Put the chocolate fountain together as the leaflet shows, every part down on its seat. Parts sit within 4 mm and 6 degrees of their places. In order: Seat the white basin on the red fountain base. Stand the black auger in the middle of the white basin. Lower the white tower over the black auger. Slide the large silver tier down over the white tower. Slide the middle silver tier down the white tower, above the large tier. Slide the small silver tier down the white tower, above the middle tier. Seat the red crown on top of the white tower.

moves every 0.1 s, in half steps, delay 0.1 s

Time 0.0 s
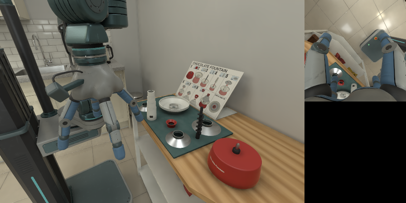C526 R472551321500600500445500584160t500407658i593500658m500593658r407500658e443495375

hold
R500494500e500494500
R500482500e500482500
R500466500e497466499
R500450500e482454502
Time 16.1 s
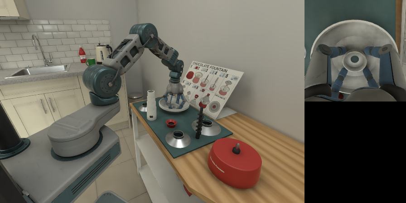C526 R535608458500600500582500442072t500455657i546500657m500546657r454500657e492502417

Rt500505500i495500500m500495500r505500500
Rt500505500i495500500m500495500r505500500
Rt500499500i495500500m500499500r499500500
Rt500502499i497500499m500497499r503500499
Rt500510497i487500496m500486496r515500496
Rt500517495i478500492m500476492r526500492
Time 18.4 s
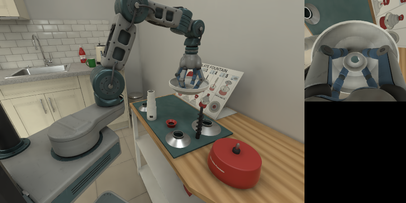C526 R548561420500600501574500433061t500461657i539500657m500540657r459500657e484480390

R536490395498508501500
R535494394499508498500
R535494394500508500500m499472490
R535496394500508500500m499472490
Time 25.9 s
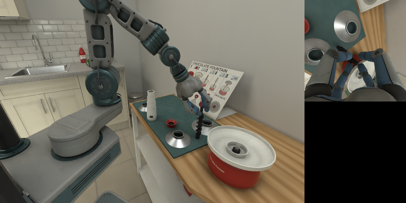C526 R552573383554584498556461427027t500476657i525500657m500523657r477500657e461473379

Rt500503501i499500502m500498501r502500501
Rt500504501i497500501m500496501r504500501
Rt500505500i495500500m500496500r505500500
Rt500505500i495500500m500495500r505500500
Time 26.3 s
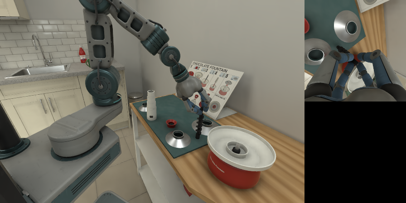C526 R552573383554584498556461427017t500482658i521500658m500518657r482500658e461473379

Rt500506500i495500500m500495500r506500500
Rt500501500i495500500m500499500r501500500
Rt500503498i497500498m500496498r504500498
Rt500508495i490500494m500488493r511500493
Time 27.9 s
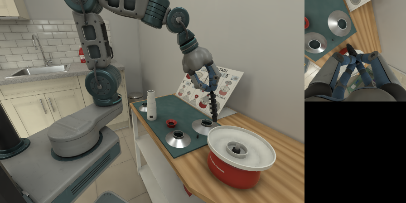C526 R557543374550587496555465424005t500490655i517500658m500515658r492500655e455473377

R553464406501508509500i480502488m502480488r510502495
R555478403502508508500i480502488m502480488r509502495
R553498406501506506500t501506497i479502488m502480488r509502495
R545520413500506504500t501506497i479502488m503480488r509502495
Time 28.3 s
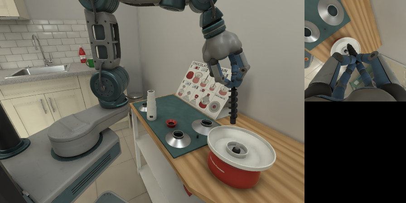C526 R566536357544589494553469421005t500490655i517500658m500514658r492500655e466473372

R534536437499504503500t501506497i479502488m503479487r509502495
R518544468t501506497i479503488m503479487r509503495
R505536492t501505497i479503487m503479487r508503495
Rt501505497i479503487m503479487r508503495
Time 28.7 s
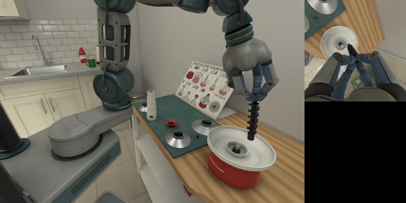C526 R573543343542591493552470420005t500490655i517500658m500514658r492500655e477474366

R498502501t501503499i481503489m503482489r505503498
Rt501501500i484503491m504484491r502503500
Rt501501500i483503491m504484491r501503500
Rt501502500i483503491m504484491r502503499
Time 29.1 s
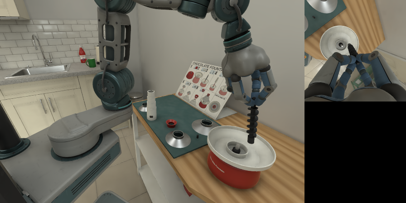C526 R573545343542590493551470420006t500490656i517500657m500514658r491500656e477474367

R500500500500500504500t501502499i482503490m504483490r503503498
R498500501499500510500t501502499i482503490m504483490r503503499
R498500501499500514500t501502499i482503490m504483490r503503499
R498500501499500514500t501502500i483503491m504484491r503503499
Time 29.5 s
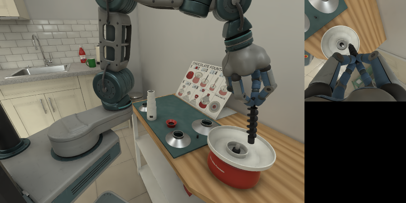C526 R573545343539592493552472420006t500490656i517500657m500514658r491500656e479474366

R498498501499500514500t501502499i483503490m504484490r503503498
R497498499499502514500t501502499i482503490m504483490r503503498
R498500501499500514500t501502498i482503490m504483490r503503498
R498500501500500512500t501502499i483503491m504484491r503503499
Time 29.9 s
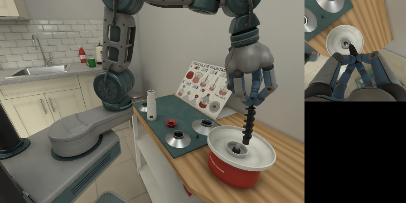C526 R572545343529595493555477420006t500490656i517500657m500514657r491500656e484475365

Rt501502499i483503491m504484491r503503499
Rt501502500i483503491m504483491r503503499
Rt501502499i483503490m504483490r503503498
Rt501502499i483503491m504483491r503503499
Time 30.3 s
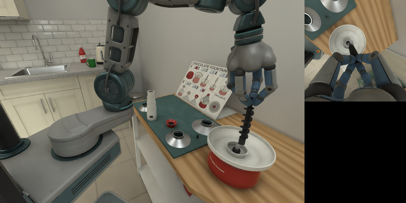C526 R572545343524597493556480420006t500489656i517500657m500514657r491500656e486475364

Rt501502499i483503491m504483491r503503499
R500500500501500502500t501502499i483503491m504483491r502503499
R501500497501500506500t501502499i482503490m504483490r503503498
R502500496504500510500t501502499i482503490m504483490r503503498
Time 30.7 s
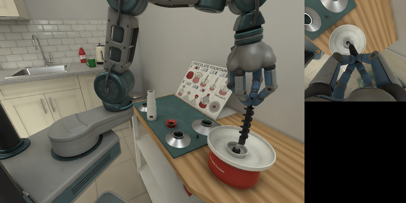C526 R572545344524597493556480420006t500489656i517500657m500514658r491500656e486476364

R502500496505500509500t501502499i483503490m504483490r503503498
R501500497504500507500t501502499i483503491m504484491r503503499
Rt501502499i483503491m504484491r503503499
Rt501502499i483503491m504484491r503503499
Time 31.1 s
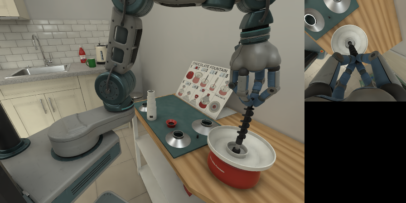C526 R572545343518598495557486419006t500489656i517500657m500514657r491500656e490476362

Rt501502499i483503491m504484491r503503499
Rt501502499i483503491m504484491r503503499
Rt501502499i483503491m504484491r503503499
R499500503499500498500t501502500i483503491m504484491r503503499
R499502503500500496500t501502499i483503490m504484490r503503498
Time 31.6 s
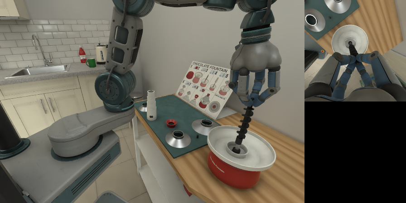C526 R572545343518598495557486419006t500489656i517500657m500514657r491500656e490476362

R499508503t501502499i483503491m504483491r503503499
R500514500t501502499i483503491m504483491r502503499
R502516499t501502499i483503491m504484491r502503499
R500514500t501502499i482503490m504483490r503503498
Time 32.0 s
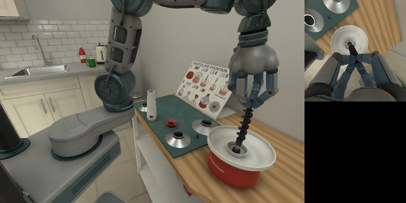C526 R572547343519598495557485419006t500489656i517500657m500514657r491500656e489476363

R498508501t501502499i482503490m504483490r503503498
Rt501502499i483503491m504483491r503503499
R500500500t501502499i483503491m504484491r503503499
Rt501502499i483503491m504484491r503503499
Rt501502499i482503490m504484491r503503498
R500506500t501502499i482503490m504483490r503503498
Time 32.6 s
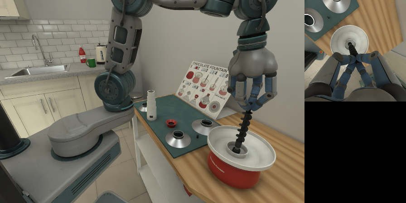C526 R572548343519598495557485419006t500489656i517500657m500514657r491500656e490476363

R500518500t501502499i483503491m504484491r502503499
R500520500t501502499i483503491m504484491r503503499
Rt501502499i483503491m504484491r503503499
Rt501502499i482503490m504484491r503503498
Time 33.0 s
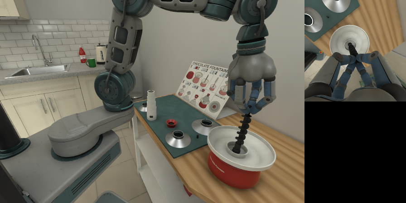C526 R572551343519598495557485419006t500489656i517500657m500514657r491500656e490477363

Rt501502499i483503490m504484491r503503498
Rt501502499i483503491m504484491r503503499
Rt501502499i487502493m503488493r502503499
Rt500501500i496501498m501496498r501501500
R500498500t500499500i501500500m500501500r499500500
R500496500t500496500i503500500m500503500r497500500
R500494500t500494500i504500500m500505500r494500500
R500478500t500482501i516500499m500516499r481500501
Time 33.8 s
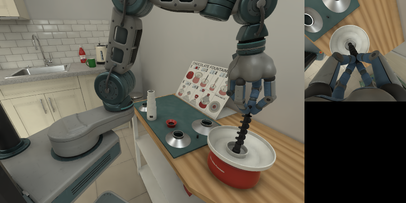C526 R572551343519598495557485419010t500488656i519500658m500517658r490500656e490477363

R496462505t500474501i526500499m500526499r470500501
R475456527499500494500t500475501i524500500m500526500r470500501
R453460553498500489500t500482500i515500500m500517500
R433478574495500484500
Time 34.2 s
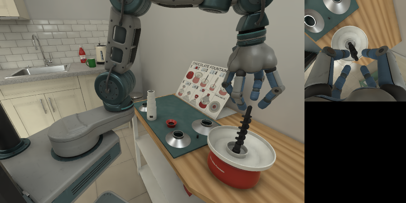C526 R569544347522597495556483419063t500460657i543500657m500542658r460500657e482474366

R426498581494500478500r496500500
R422510583494498475500t500498500
R422512583496498474500
R424512582497498476500
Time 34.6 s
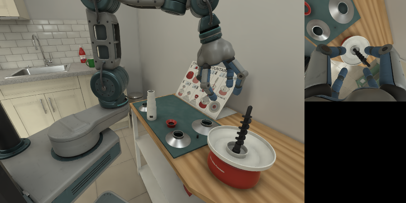C526 R554543364538592492553471420074t500453657i547500657m500547658r454500657e455473376

R424512582496498479500
R423512585496498482500
R425512584498498485500
R427512583
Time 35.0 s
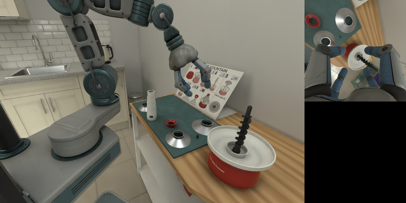C526 R538546381552585490549461422075t500453657i547500657m500547658r454500657e433475377

R427512583
R428512585502498503500
R427512583
R427512583502498503500
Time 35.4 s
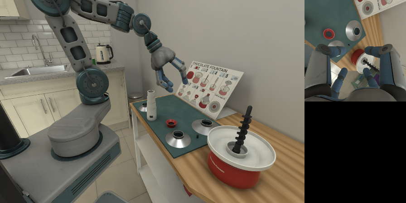C526 R523548399553584492549461422075t500453657i547500657m500547658r454500657e426474374

R427512583502498503500
R427514583
R428516582501498502500
R433524579
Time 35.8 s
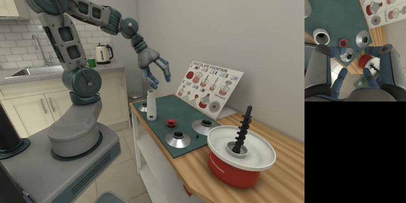C526 R509550414552585493550463422075t500453657i547500657m500547658r454500657e425473375

R440536567
R462544545
R482542520501498502500
R496526505
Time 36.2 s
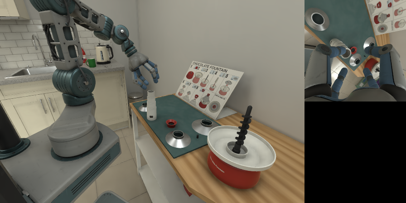C526 R497557428552585493551463422075t500453657i547500657m500547657r454500657e426473382

R500510500
hold
hold
hold
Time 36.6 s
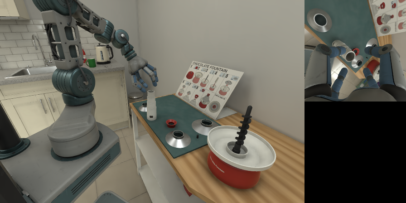C526 R496561428552585494551463422075t500453657i547500657m500547657r454500657e426473383

hold
R500516500i499500500m500499500r501500500
R500536500t500504500i494500499m500493499r506500499
R500558500t500500501i499500500m500499500r501500500
R500570500t500505499i492500498m500492498r508500498
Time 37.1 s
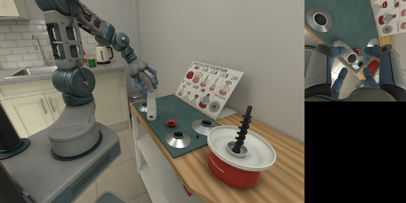C526 R496566428552585494551463423070t500455657i544500657m500544657r456500657e427473384

R499574498t500500501i501500500m500502500r498500500
R500570500t500500501
R500554500t500498500r496500501
R500536500i502500501
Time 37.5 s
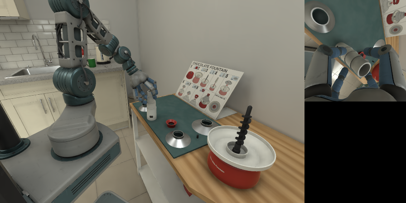C526 R496581428552585493551463422070t500455658i544500657m500544657r456500657e432474393

R499518498
hold
R500500500
hold
hold
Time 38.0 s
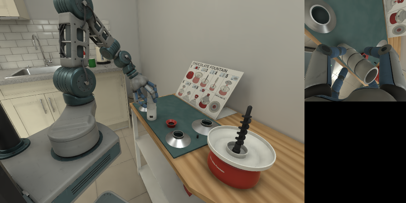C526 R496584428552585494551463422071t500455657i545500658m500545657r455500657e434475396

Rt500504500i495500500m500496500r505500500
hold
Rt500504500i495500500m500496500r505500500
Rt500504500i495500500m500496500r505500500
Rt500504500i495500500m500496500r505500500
Rt500504500i495500500m500496500r505500500
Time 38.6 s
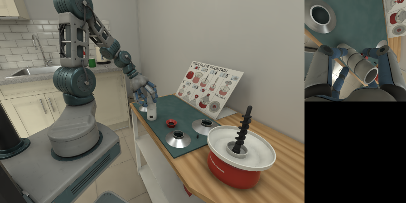C526 R496584428552585494552463422062t500460657i540500658m500540657r461500657e434475396

Rt500504500i495500500m500496500r505500500
Rt500504500i495500500m500496500r505500500
Rt500504500i495500500m500496500r499500500
Rt500504501i500500499m500496501r499500500
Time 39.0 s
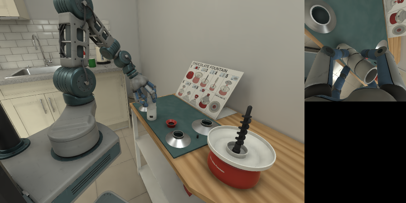C526 R496584428552585494552463423052t500465657i534500658m500536657r465500658e434475396

Rt500502499i494500498m500496499r507500498
Rt500508497i484500494m500486495r517500495
Rt500514494i475500490m500477490r525500490
Rt500515494i474500489m500477490r525500490
R503488498r524500490
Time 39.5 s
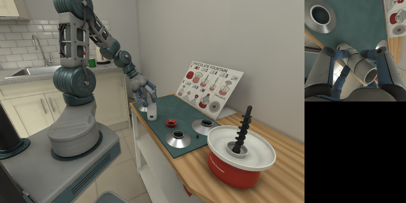C526 R496584428551586494552463423047t500467657i532500657m500533657r467500657e434475396

R506468494
R517448482
R534434463
R551430445500502500500
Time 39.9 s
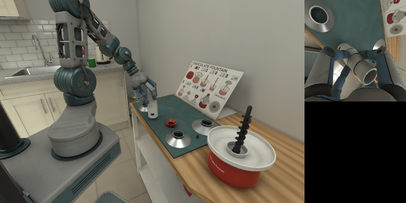C526 R498578427551586494552463423046t500468656i532500657m500533657r467500657e432474391

R560434433501504502500e486496450
R562440429499506503500
R564442428499506503500
R566444429501506502500
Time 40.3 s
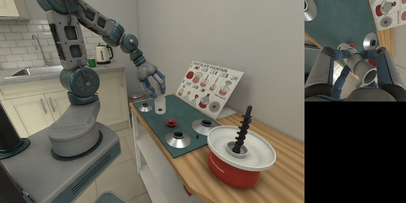C526 R509564414550586493550464421046t500468656i532500657m500533657r467500657e429473380

R567444426501506502500
R565444427501506502500
R565444427499506503500
R566444429498506501500
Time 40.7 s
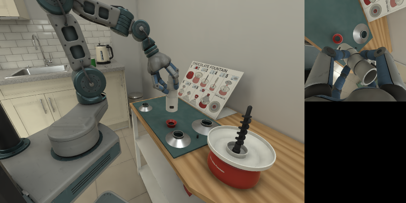C526 R525551397548587492548466419046t500468656i532500657m500533657r467500657e431474377

R566444429500506500500
R565442427501506502500
R565442427501506502500
R565444427499506503500i476500489m501478490
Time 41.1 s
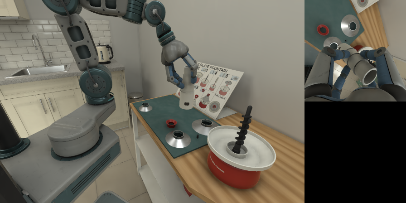C526 R537541383547588490545467417046t500468656i532500657m500533657r467500657e437474378

R565444430499506503500t500513495m501478490
R566444429501506502500m501478490
R565444427500506500500m501478491
R565444427500504500500m501478491
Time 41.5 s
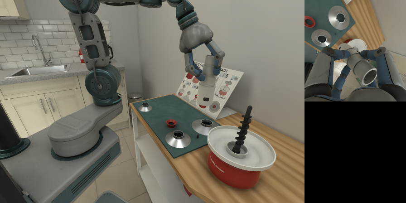C526 R550529368544589489542468415046t500468656i532500657m500533656r467500657e450473377

R564444428501504502500m502478491
R565450427501504502500m502478491
R565458427m502478491
R555478440499502498500m502478491
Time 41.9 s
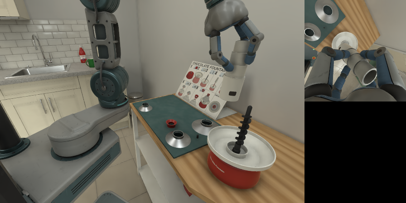C526 R564518353542590488540469414046t500468656i532500657m500533656r467500657e467473373

R535506462m502478491
R516518483m502478491
R504510495m502478491
R501502497m502478491
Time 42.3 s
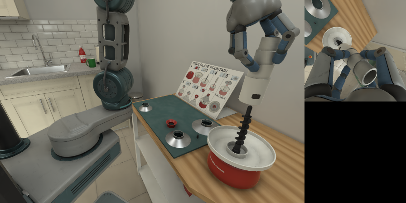C526 R573517344542590487539469414046t500468656i532500657m500533656r467500657e476473368

Rm502478491
Rm502478491
R498500501m502478491
R498512501499500498500m502478491
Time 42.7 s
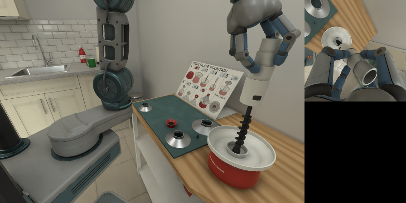C526 R573517343543589487539469414046t500468656i532500657m500533656r467500657e476473368

R498528501497500495500m502478491
R497552499m502478491
R498572501m502478491
R500584500m502478491
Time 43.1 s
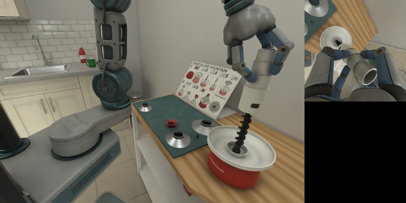C526 R572528343545588486538467414046t500468656i532500657m500533656r467500657e473473369

R500586500m502478491
R498584501m502478491
R498584501m503478491
R498582501m503478491
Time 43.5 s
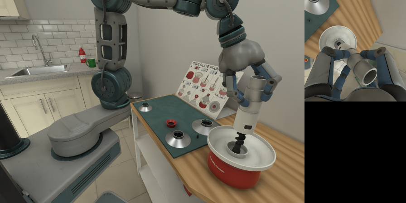C526 R572544343545588486539467414046t500468656i532500657m500533656r467500657e474473370

R499578498m503478491
R499560498m503478491
R498542501m503478491
R498520501m503478491
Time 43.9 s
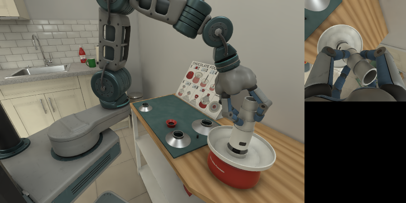C526 R572559343545588486538467414046t500468656i532500657m500533656r467500657e478474369

Rm503478491
R500498500m503478491
Rm503478491
Rm503478491
Rm503478491
R502500499m503478491
R503504501m503478491
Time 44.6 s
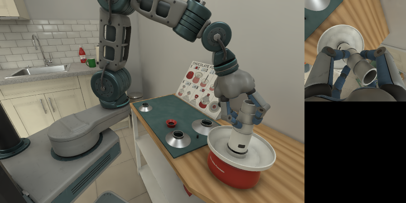C526 R572560343545588486539467414046t500468656i532500657m500533656r467500657e479474369

R501512502m503478491
R498516501m503478491
R499518498m503478491
R499518498m503478491
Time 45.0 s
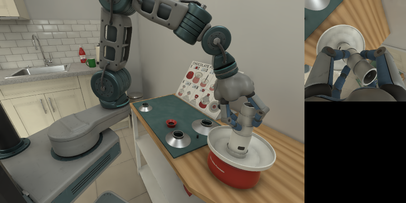C526 R573563343545588486538467414046t500468656i532500657m500533656r467500657e480475369

R500516500m503478491
R498510501m503478491
R500504500m503478491
R500502500m504478491
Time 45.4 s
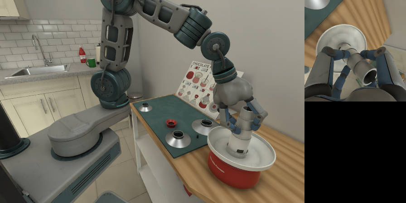C526 R573566343545588486538467414046t500468656i532500657m500533657r467500657e481475368

Rm504478491
Rm504478490
Rt500510496i482500493m503483493r518500493
Rt500503499i494500498m501494498r506500498
R500500500t500499500i501500500m500501500r499500500
R500498500t500497500i503500500m500503500r497500500
R500494500t500495500i505500500m500505500r495500500
R500478500t500486501i515500500m500514501r486500500
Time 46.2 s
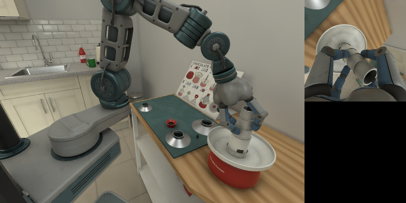C526 R573566343545588486539467414050t500466657i534500657m500535657r465500657e481475368

R500456500t500488501m500512501r488500500
R501432502i509500500
R501418509m500503500r497500500
R499424540500496500500
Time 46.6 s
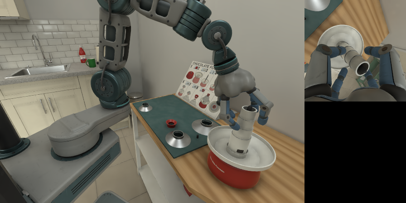C526 R573557344545588486538467414075t500453657i547500658m500547658r453500657e478474369

R497448575498492501500
R496484601497486499500
R498514607496482498500
R497534605498480497500
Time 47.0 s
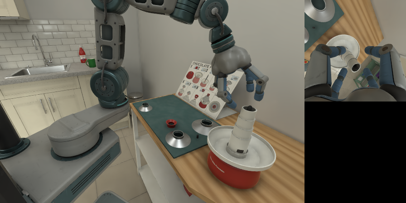C526 R572546357546588488543466417076t500452657i548500658m500548658r452500657e472473373

R497544605501478497500
R496552604501478497500
R496556596500480500500
R499562585501480513500
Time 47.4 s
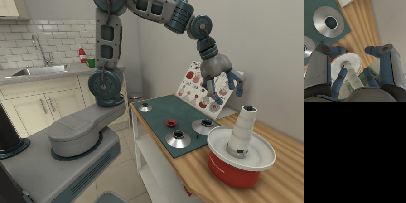C526 R572555379549587494555464424076t500452657i548500658m500548658r452500657e472474378

R501566574500482526500
R504570561499482533500e576532524
R502574553499484536500
R502576541499484536500
